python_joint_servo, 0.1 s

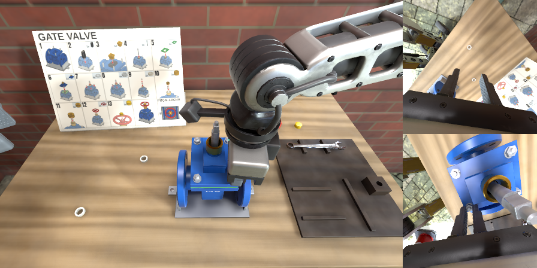R joints 105 28 -103 128 -83 78 14, 297 -65 158, 0 0 -100, 99 -11 0, 12. L joints 145 73 -122 129 -65 97 -7, 301 284 274, 0 0 -100, 87 50 0, 43. Torso joints 353. Base. Head 0 49. Camera 118 0 476, 66 0 -75, 0 -100 0
right.servo_j([1.831, 0.496, -1.790, 2.232, -1.444, 1.360, 0.237])
right.gripper.move(0.012)
left.servo_j([2.538, 1.274, -2.136, 2.259, -1.141, 1.696, -0.115])
left.gripper.move(0.043)
torso.move(0.353)
base.move(0.000, 0.000, 0.000)
head.move(0.000, 0.849)

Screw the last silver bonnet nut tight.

right.servo_j([1.867, 0.484, -1.819, 2.236, -1.425, 1.328, 0.725])
right.gripper.move(0.007)
left.servo_j([2.539, 1.274, -2.135, 2.257, -1.139, 1.698, -0.116])
torso.move(0.352)
